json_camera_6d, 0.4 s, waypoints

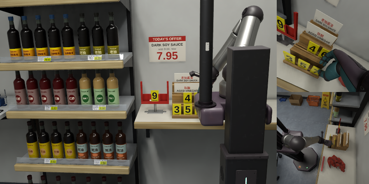R 371 45 1818, -16 93 32, 14 -30 94, 18, tips 15 30 124, 24 63 125, 6 63 125, -10 40 66, -22 39 60. Camera 656, -4 -96 -26
{"arm": {"position": [0.371, 0.045, 1.818], "rotation": [-0.977, -0.194, 0.084, 0.141, -0.304, 0.942], "gripper": 0.018, "thumb": [0.015, 0.030, 0.124], "index": [0.024, 0.063, 0.125], "middle": [0.006, 0.063, 0.125], "ring": [-0.010, 0.040, 0.066], "little": [-0.022, 0.039, 0.060]}}

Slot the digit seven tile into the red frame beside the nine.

{"arm": {"position": [0.372, 0.081, 1.829], "rotation": [-0.978, -0.193, 0.085, 0.142, -0.305, 0.942], "gripper": 0.018, "thumb": [0.015, 0.030, 0.124], "index": [0.023, 0.064, 0.125], "middle": [0.006, 0.063, 0.125], "ring": [-0.010, 0.040, 0.066], "little": [-0.021, 0.039, 0.060]}}
